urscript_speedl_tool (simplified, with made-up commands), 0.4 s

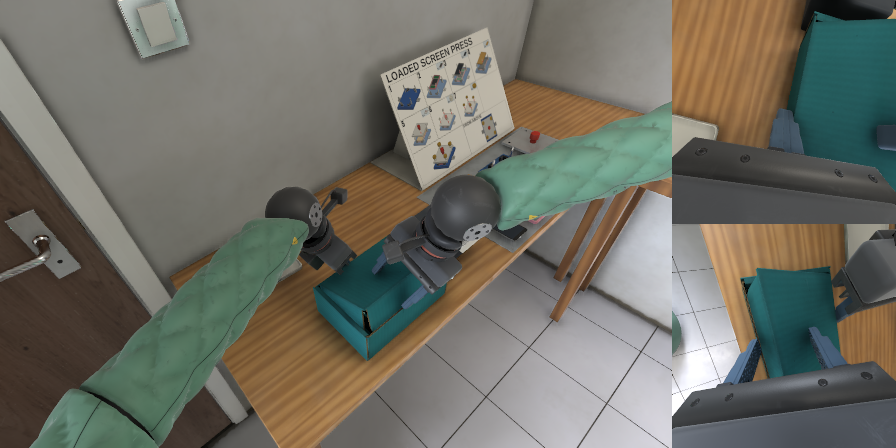R 56 525 401, -42 90 11, -60 -37 71, 68. L -33 568 491, 32 91 28, 64 1 -77, 0. Base. Camera 639, -6 68 73, 100 9 0

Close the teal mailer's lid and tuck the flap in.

right: speedl(in_tool([0.002, -0.019, -0.005, 0.00, 0.00, 0.00]), a=5)
right: rq_move(98)
left: speedl(in_tool([0.000, 0.000, 0.000, 0.00, 0.00, 0.00]), a=5)
left: rq_move(252)
set_base([0.000, 0.000, 0.000])
